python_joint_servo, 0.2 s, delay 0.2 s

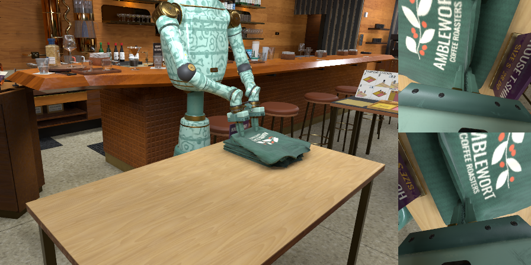R joints 35 7 -87 69 44 -73 6, 351 7 94, 24 7 -97, 97 1 24, 5. L joints 9 21 -47 87 36 -77 -24, 343 141 95, 23 -7 -97, -97 0 -23, 4. Torso joints 596. Base. Camera 1349 -1267 597, -69 66 -30, 69 72 3
right.servo_j([0.602, 0.115, -1.517, 1.207, 0.759, -1.267, 0.106])
right.gripper.move(0.005)
left.servo_j([0.153, 0.371, -0.826, 1.517, 0.623, -1.341, -0.415])
left.gripper.move(0.004)
torso.move(0.596)
base.move(0.000, 0.000, 0.000)

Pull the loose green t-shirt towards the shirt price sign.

right.servo_j([0.595, 0.111, -1.511, 1.210, 0.792, -1.297, 0.110])
right.gripper.move(0.004)
left.servo_j([0.146, 0.369, -0.822, 1.522, 0.654, -1.374, -0.405])
left.gripper.move(0.002)
